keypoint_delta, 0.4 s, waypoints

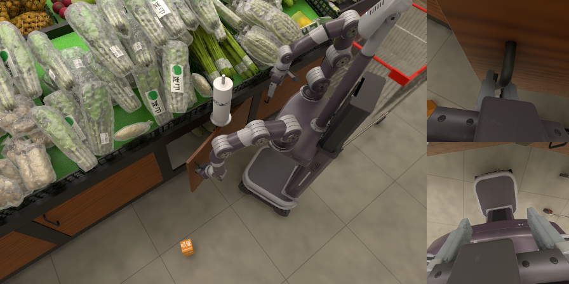R 345 999 937, 0 100 0, 56 0 83, 94. L -69 1410 648, -54 74 40, 59 0 81, 15. Camera 1980, 1 86 51, 100 -2 0

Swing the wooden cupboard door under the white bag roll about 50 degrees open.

R501500500500500499500500499 L574500466482500478502500499
